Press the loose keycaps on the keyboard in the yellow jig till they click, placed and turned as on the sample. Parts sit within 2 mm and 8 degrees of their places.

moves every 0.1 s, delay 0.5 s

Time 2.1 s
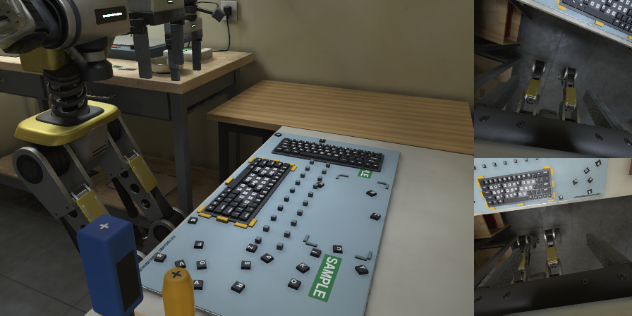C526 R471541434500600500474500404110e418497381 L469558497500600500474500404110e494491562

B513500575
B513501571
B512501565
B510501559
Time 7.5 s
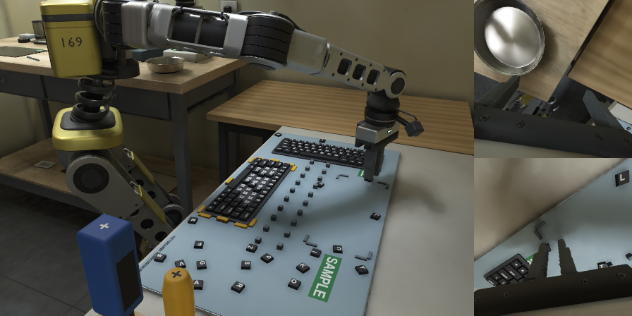C526 R575607450500600500430500429019e511528426 L455558601500600500598500479110e393519634

hold
R500505500
R500510500
R500511500
R500508500
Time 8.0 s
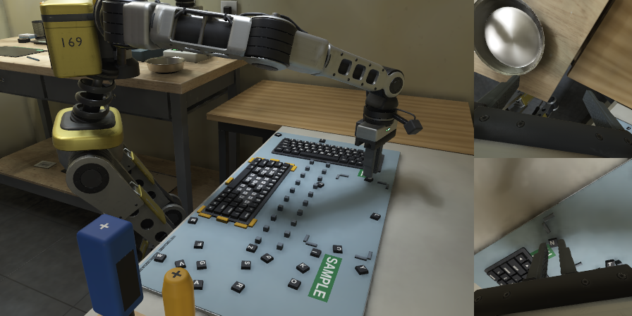C526 R576608452500600500432500427019e512529429 L455558601500600500598500479110e393519634

hold
hold
R500501500500500500497
hold
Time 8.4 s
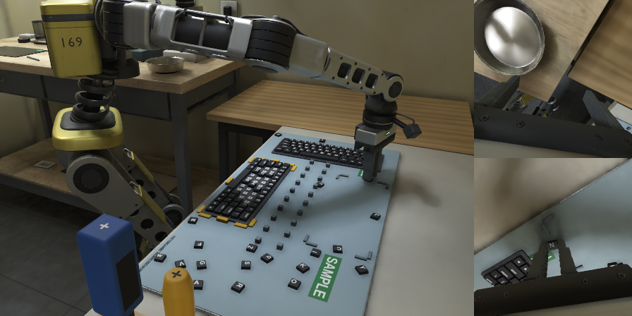C526 R576611452500600500432500427019e512531430 L455558601500600500598500479110e393519634

hold
R500501500500500500497
hold
R500501500500500500496
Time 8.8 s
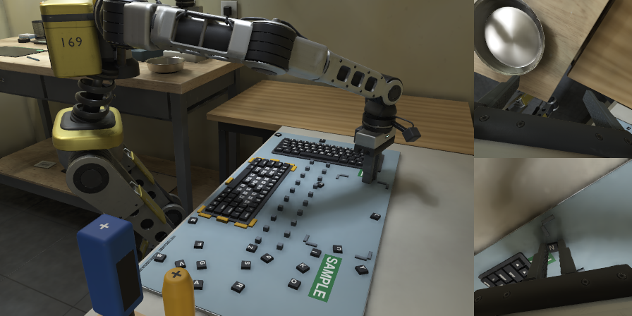C526 R576612452500600500432500427016e512531430 L455558601500600500598500479110e393519634

R500501500500500500509
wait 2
R500492500e501492499
R498485500
R486485498500499500500
R471492496500497501500
R458497495500495501500
R449499494500494500500
R445500494501494500500
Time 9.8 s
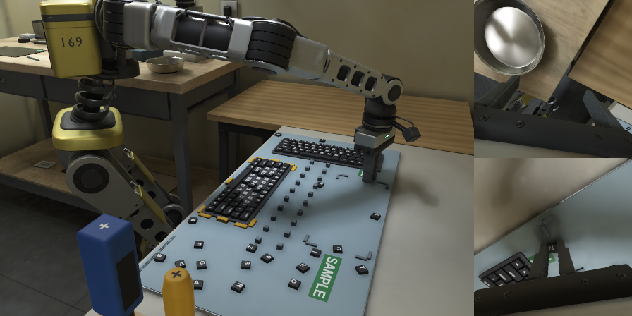C526 R575609453501600500432500427016e512529429 L455558601500600500598500479110e393518634

R444500494501494501500
R444501494500493501500
R444500494500493501500
R444500493500494501500
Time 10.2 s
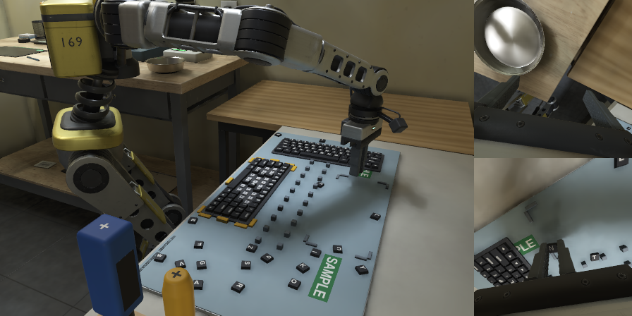C526 R561607451500600499436500423016e504523413 L455558601500600500598500479110e393518634

R444500493500494501500
R444501494500494501500
R446501494500494500500
R456501495500494500500
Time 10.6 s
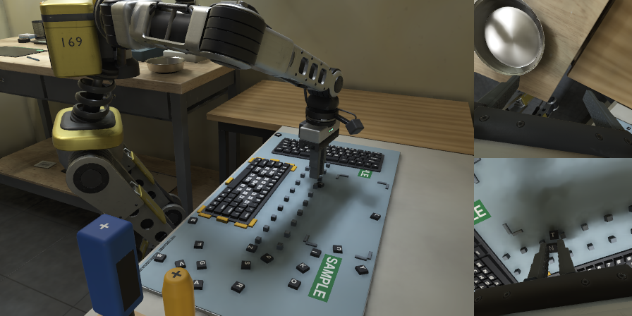C526 R537607449501600500444500417016e490523398 L455558601500600500598500479110e393518634

R467501496500496501500
R482501498
hold
R500500500
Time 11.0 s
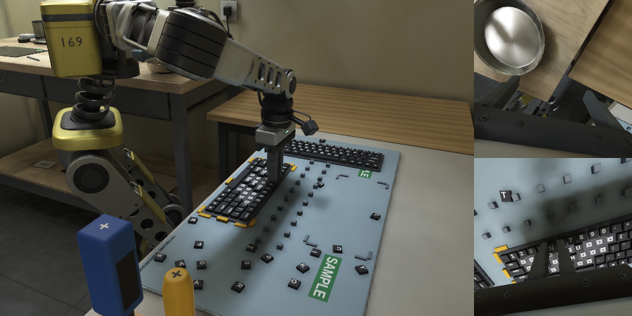C526 R513607446500600500452500412016e475525388 L455558601500600500598500479110e393518634

hold
hold
R500503500
R500506500500499500500
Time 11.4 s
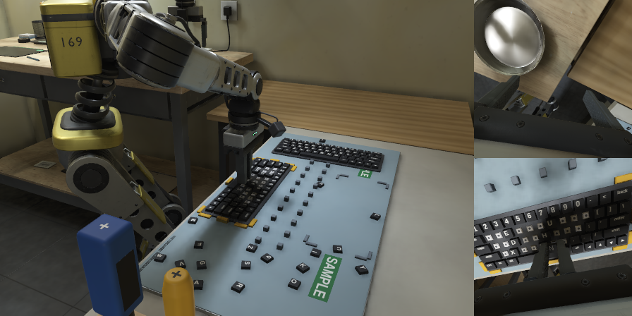C526 R501607445500600500456500410016e469525386 L455558601500600500598500479110e393518634

R500506500
R500504500500500500510
R500502500500500500505
R500500500
R500498501
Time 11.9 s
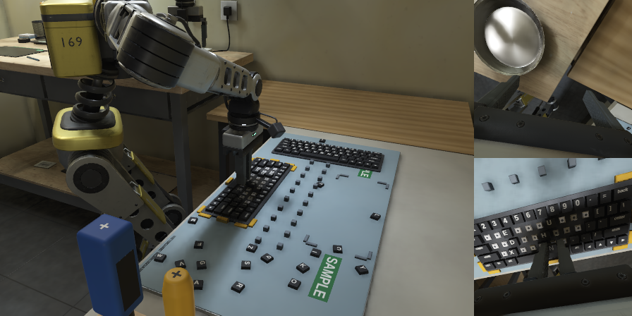C526 R501608444500600500456500410016e470525386 L455558601500600500598500479110e393518634

R500496501500500500479
hold
R499500500
R499505500
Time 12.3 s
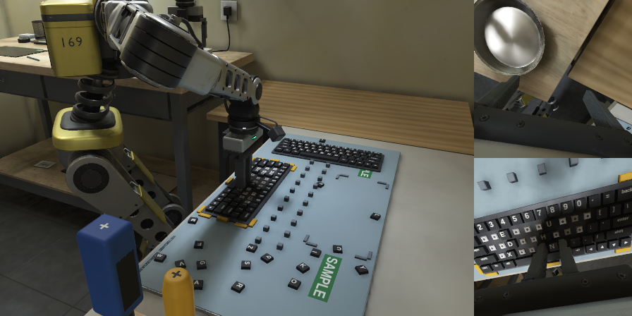C526 R501609444500600500457500410021e470525386 L455558601500600500598500479110e393518634

R499509500
R500507500
R500507499
L501500500
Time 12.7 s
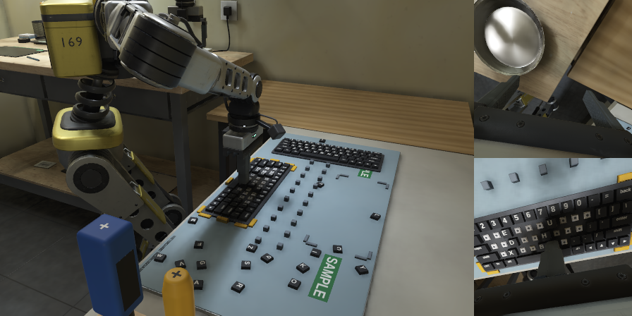C526 R501608445500600500457500410000e470525386 L455558601500600500598500479110e393518634

hold
R500505499
R500499499
R499492498500502500518
R493490491500511499500
